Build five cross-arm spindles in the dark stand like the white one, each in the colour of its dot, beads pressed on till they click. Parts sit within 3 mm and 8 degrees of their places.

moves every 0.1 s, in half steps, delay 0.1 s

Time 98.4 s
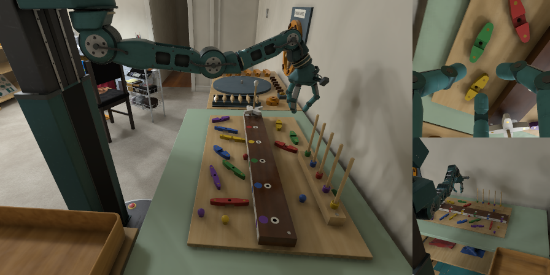C530 R584584444498600497401499514041t500471652i525514652m476514652e504542441

R500462500e498464498
R500462500e498464500
R500466500e498466498
R500466500e498466498
R500466500e498466498
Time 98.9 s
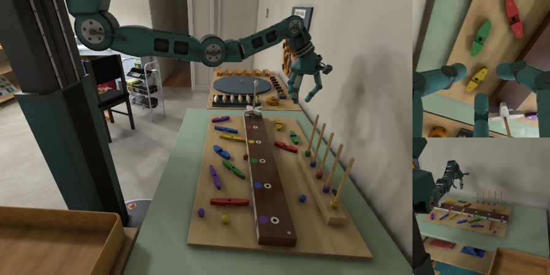C530 R584575444498600497401499514041t500471652i525514652m476514652e504533441

R500464500e498466500
R500468500e498468500
R500468500e498468498
R500466500e498466500
R500468500e498468500
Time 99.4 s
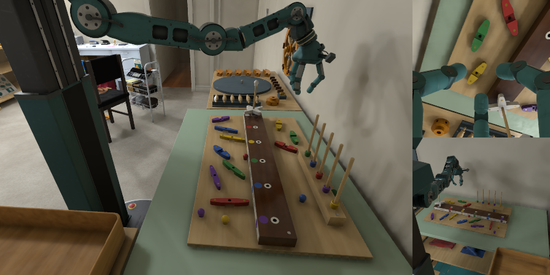C530 R584566444499600497401499514041t500471652i525514652m476514652e504524442

R500476500e496472499
Re496484501
hold
hold
hold
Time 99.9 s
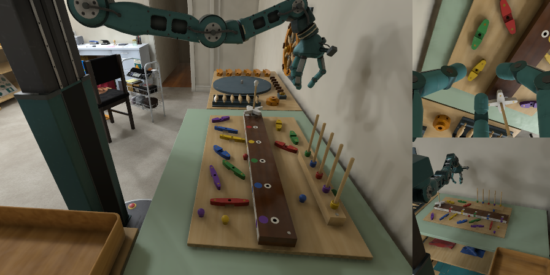C530 R584562445498600497401499514041t500471652i525514652m476514652e504518441

hold
R500478498
R500458498
R500440500
R498434500
